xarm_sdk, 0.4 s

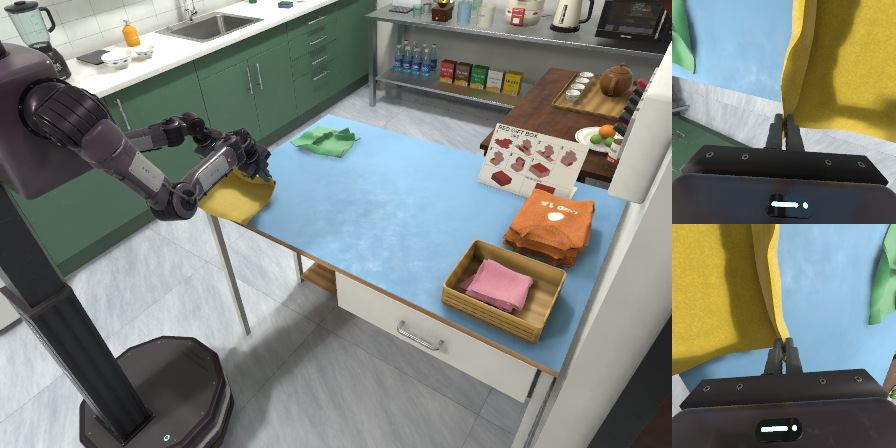R 626 -131 886, 43 0 -90, 90 0 43, 4. L 627 87 887, 43 0 -90, -90 0 -43, 4. Base. Camera -269 -1141 1739, 60 49 -63, 59 -81 -6
right.set_servo_cartesian([625.9, -130.9, 885.8, 154.5, 0.1, 89.9])
right.set_gripper_position(34)
left.set_servo_cartesian([627.3, 87.5, 887.0, -154.4, 0.1, -90.3])
left.set_gripper_position(34)
base.move(0.0, 0.0, 0.0)

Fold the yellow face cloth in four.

right.set_servo_cartesian([602.0, -132.2, 913.8, 161.0, 0.0, 90.7])
right.set_gripper_position(0)
left.set_servo_cartesian([598.7, 86.0, 914.4, -161.1, -0.2, -89.0])
left.set_gripper_position(0)
base.move(0.0, -0.2, 0.0)
